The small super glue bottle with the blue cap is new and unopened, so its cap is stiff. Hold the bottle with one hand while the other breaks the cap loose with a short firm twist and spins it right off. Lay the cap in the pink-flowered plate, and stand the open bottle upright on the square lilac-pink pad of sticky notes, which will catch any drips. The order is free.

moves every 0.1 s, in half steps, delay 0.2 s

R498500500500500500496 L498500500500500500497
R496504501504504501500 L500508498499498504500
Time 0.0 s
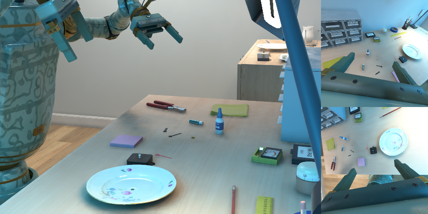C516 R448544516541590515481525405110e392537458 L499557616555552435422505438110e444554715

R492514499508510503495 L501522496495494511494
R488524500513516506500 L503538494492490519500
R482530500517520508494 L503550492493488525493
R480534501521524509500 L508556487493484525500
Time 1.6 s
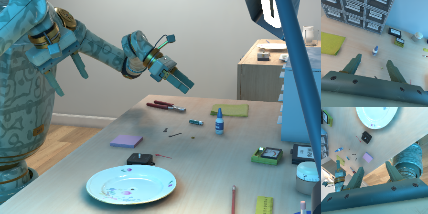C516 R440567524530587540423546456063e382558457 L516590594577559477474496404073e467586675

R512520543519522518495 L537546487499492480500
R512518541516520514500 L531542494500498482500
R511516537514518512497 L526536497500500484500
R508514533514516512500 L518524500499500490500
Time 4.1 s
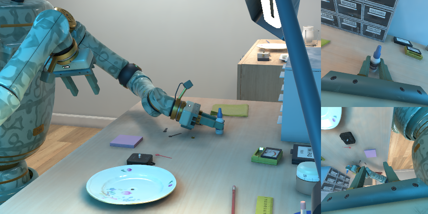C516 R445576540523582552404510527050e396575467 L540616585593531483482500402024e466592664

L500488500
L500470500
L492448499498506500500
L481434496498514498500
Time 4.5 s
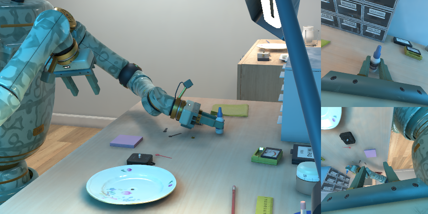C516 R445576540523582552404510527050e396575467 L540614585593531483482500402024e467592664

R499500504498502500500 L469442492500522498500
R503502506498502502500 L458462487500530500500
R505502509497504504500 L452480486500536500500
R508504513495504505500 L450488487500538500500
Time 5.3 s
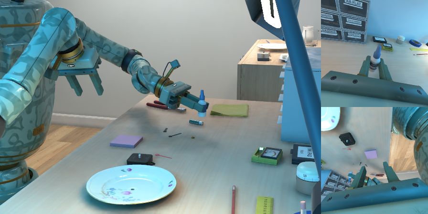C516 R448577544521586546405506531047e404573469 L523601580578531445442500418024e466580682

R516508526489510510500 L448498487500538500500
R518508526489510510500 L446498489500538500500
R518508526489510510500 L448498489500538500500
R518510526489510510497 L448500487500538500500
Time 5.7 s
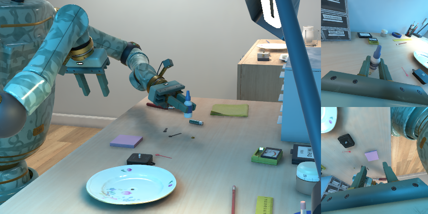C516 R452579550517591537407502537047e414569475 L511600578560531426422500438024e465575690

R518510526487510510500 L448500487500536500500
R518510526487510510500 L448498487500536500500
R518510526489510508500 L448498489500538502500
R518510526489510508500 L448500489500538502500
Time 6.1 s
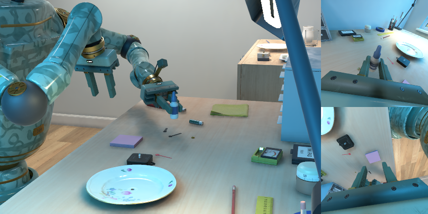C516 R455581555513595529410499543044e421566480 L501601575541531414409501458024e465570693

R518512526489510508500 L450500489500538500500
R517514524489510508497 L450500489500538500500
R515514522489510506500 L450500489500538500500
R513514520489510506500 L450500489500538500500
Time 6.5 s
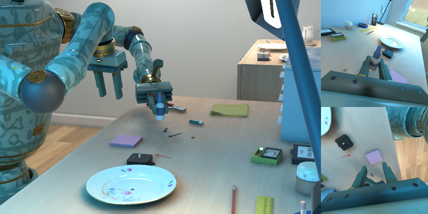C516 R459584561508598519414497550044e429562487 L490601573515531406401500484024e468562693

R513516520491508505500 L452502488500536500500
R513518518493508505500 L452502488500536500500
R510516517493508505500 L452502490500536500500
R510516515492506503497 L452504490500536500500
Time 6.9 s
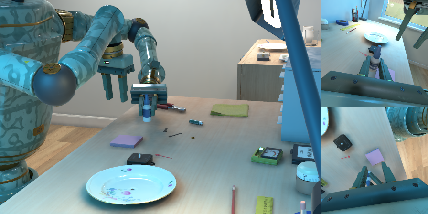C516 R463588566504599510418498557041e435560496 L479601571486531406401500515024e474553687

R510516515492506503500 L457506492500532500500
R508516513492506503500 L461508495500528500500
R508512513494504503500 L467510496500526500500
R506510511496504501500 L473518496500522500500
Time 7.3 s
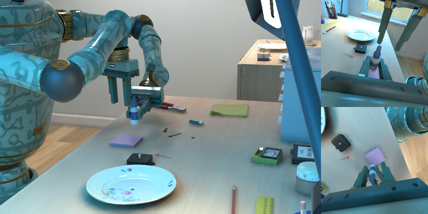C516 R465592569501600504421499561038e438559501 L469603569463531412408500538024e478550680

R505510509496504501500 L481526496502514500500
R505508507496502503500 L490528499
R503504506 L496522501
R500502502498502500500 L498510500500500500500
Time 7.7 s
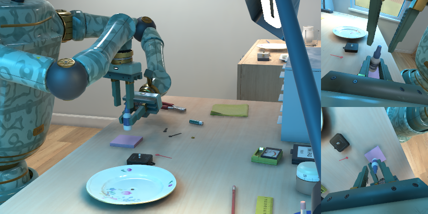C516 R466594571500600501422500563038e440559505 L465608569454531417413500549024e479553675

hold
hold
hold
hold
R498498500
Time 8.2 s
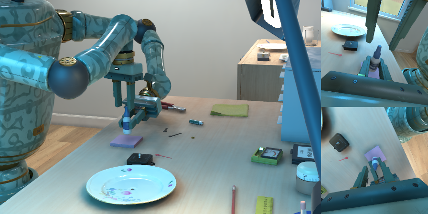C516 R466595571500600500423500564038e440559505 L465609569454531417413500549024e479554675

hold
R498498500
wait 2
R500508502500506500497 L500508500
R501518504500514500493 L500516500
R503524506500520500500 L498518500
R503526506500522500500 L498516500e501506494
R503526506500520500500 L498512500
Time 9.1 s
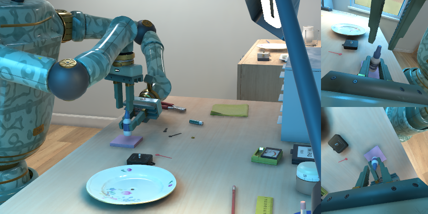C516 R467597571500600500426500567031e440561506 L465611569454531417413500549024e479555675

R501526504500518500500 L500508500
R500522502500514498500
R498520502502512498497
R500516500502508500500
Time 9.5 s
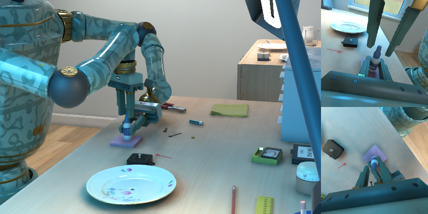C516 R467602573499600500437500578031e439565507 L465614569454531417413500549024e479556674

R500512500500506500500
hold
R498500500
L498500500
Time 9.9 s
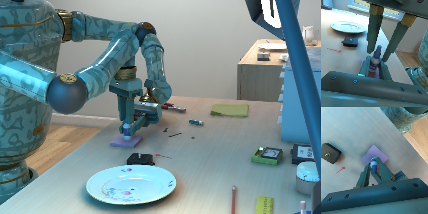C516 R468606573500600500443500582028e438569507 L465614569454531417413500549024e479556674

R498500500500500500472
hold
hold
R498498500
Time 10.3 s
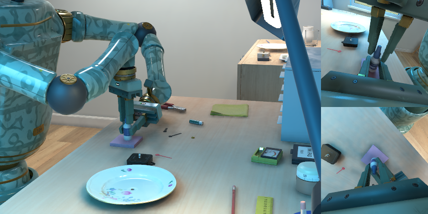C516 R467606573500600500443500582015e438569507 L465614569454531417413500549024e479556674

R498498500500486500500
R498498500500462500500
R498498500500434500500
R498498502500410500500
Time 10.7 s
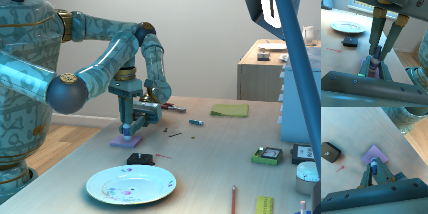C516 R467606573500600500433500574015e438568507 L465614569454531417413500549024e479556674

R498498502500396500500e511456490
R498498502500392500500
R498498502500390500500 L500500500500502500500
R496498503500390500500
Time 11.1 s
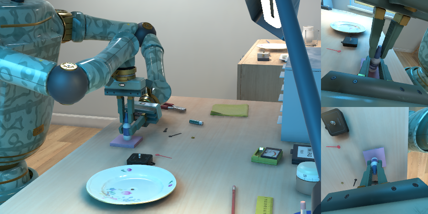C516 R468606573500600500402500521015e439562505 L465614569454531417413500549024e479557674

R496498501500390500500
R496498501500390502500 L502500498500500500500
R496496501500390502500 L502500500500502500500
R496496503500390500500
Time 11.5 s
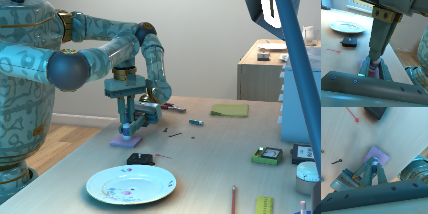C516 R468606573500600500418500442015e441554504 L465614569453531418413500550024e480556674

R496496503500390500500
R494496501500390500500 L504500499500502500500
R494496501502390500500
R496496501500390502500e500480500
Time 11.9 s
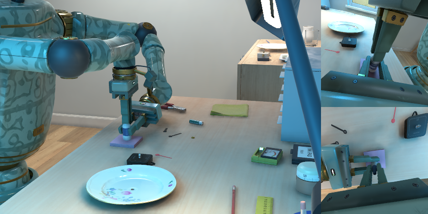C516 R468606573500600499487500401015e441547504 L465614569451531418414500551024e480556673

R496496501500390502500 L504500501500502500500
R496496501500392502500
R494496501500392500500
R494496501500390500500 L502500502500502500500
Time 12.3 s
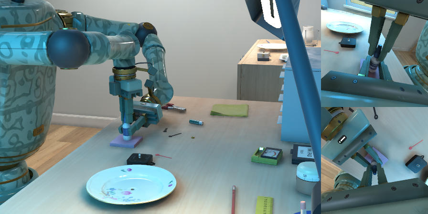C516 R468606573501600500564500423015e442542504 L465614569449531419415500553024e480556672

R496496501500390502500
R496496499500390502500 L502500502500502500500
R496496501500390500500 L502500502500502498508
R496496501500390500500 L502500502502502498500
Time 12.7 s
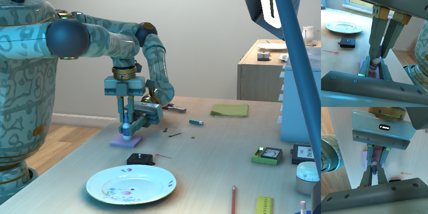C516 R468606573500600500600500504015e441536506 L465614569448530420416499555024e480556671

R498496500500390500500
R498496500500390500500 L502500500500502500500
R498496500500390500500
R498496500500390500500 L500500500500502498500
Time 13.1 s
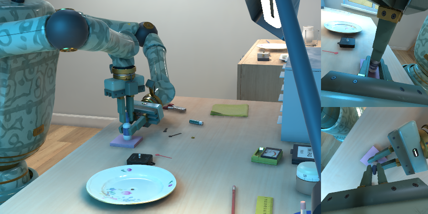C516 R468606573501600500565499576015e441531507 L465614569447530421417500556024e481556671

R498496500500390500500
R498496500500390500500
R498496502500392500500 L500502500502502500500
R498496502500392500500
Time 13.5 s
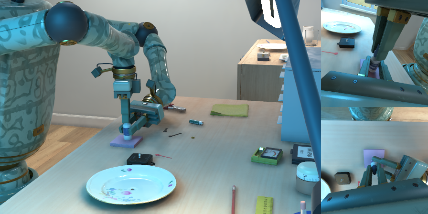C516 R467606572500600500488500599015e441528508 L465614569446530422418500557024e481556671

R498492502500414500500
R498486502500458500500
R498488502
R498492500 L500498498500500500500
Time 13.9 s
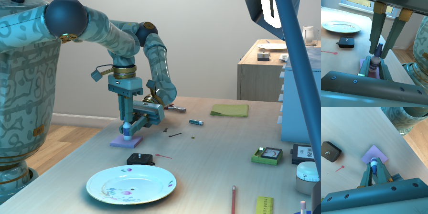C516 R467605573500600500435500576015e441525509 L465614569445531422418500558024e481556670

hold
hold
hold
R500490500
R500480500
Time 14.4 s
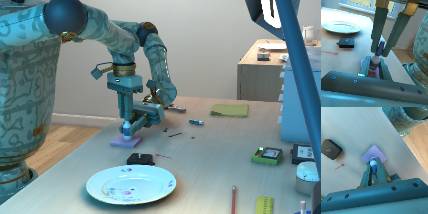C516 R467604573500600500435500576015e440525509 L465614569445531422418500558024e481556670

R500472500
R498466500
R501456492501502496500
R503452479501506490500 L498500500500500500512
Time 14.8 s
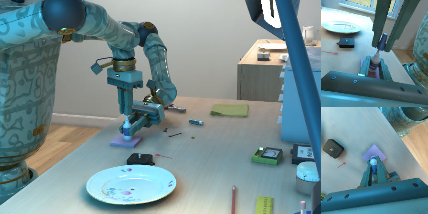C516 R467598573500600500435500576015e439521508 L465614569445531422418500558024e481556670

R505462461502514482500
R507478447503520475500 L500498502500500500510
R506488441503522473500 L505496507
R508492440504522473500 L510494515
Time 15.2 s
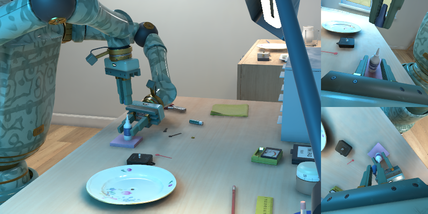C516 R469591566510599501441506581015e435517503 L465614569445531422418500558047e481556670

R508494440504520473500 L516490526
R508494438506520473500 L521484534502500498503
R507496432508522473500 L525476537504500497500e495464523
R506500423509524477500 L528466541507500495500
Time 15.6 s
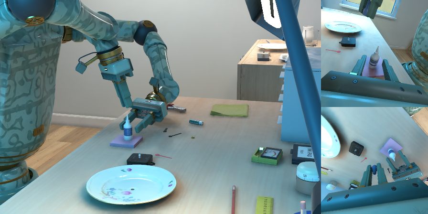C516 R471589551533594501459513590015e425515487 L469612574446532422418500557050e480553674

R504506411510526483500 L528456541513500492500
R501512405511524490500 L525450539517502490503
R499518401510522501500 L522448531518502487500e486450528
R497524400510522511500 L520452526518500485500e485458524
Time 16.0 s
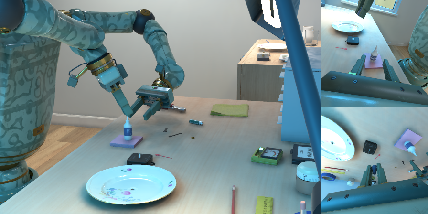C516 R473590535545589501476511596015e415518476 L474605582447539425418500557053e479545678

R495528404507520519500 L517456520518500487500e488458516
R494532408505516526500 L512460515517502490504e491462507
R491536414504516530500 L509466509515502490500e493472505
R490536423502516530500 L509468507515500490500e493474505
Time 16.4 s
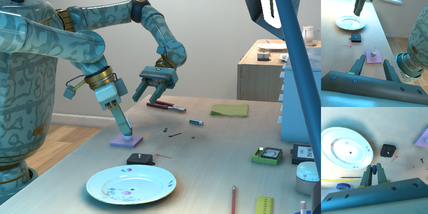C516 R472596514537593501490503599015e402524465 L478595587452554431418500557057e476535683

R492538439500514528500 L509472509513500490500e494474501
R492538455499512526500 L507476507511500492503
R492538473499510522500 L505480505509500495500
R494538487500510518500 L505482505507500495500
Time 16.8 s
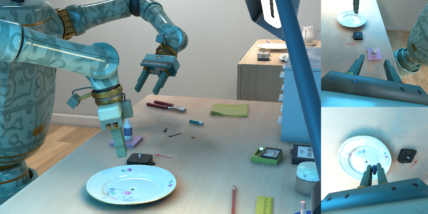C516 R470605497513599500502500600015e402527464 L481588589457565438418500557060e474527684

R496534497500508514500
R496528501499506510500 L500496500502500498500
L498498500
R498504500500500502500 L498498500
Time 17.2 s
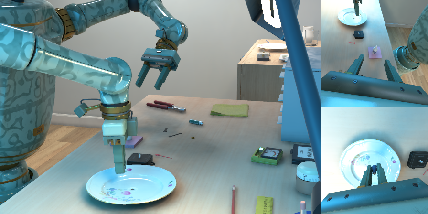C516 R469613496502600500508500600015e407530466 L482586589458568440418500557060e473524684

hold
hold
R500512500
R500524500
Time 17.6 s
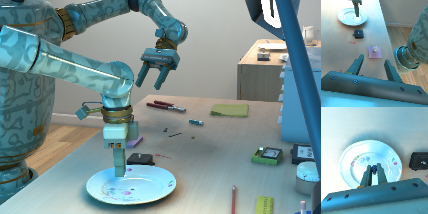C516 R469613496501600500508500600015e408531466 L482586590459569440418500557060e473524684

R500526500
R500522500
R500516500
R500510500500500500519
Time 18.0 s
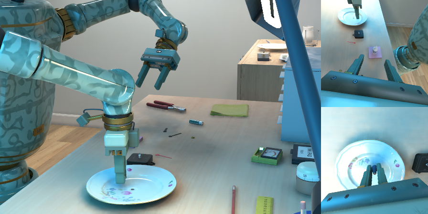C516 R469619496501600500508500600015e409534466 L482586589459569440418500557060e473524684

R498504500
hold
hold
R500496500
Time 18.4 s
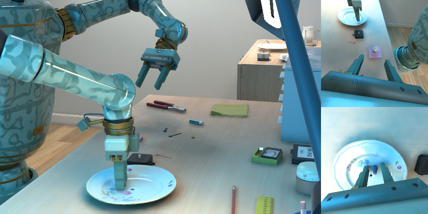C516 R469620496501600500508500600034e409534467 L482586589459569440418500557060e473524684

R500482500
R500462500
R498440502497500496503
R496426503497502490511
R493426505493502481500
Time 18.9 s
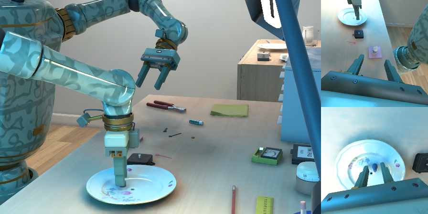C516 R470616496501600500508500600034e408532466 L482586589459569440418500557060e473524684

R489436506490502473507e451464484
R489448506490500471500
R491460505490500473505
R493468505493502477500
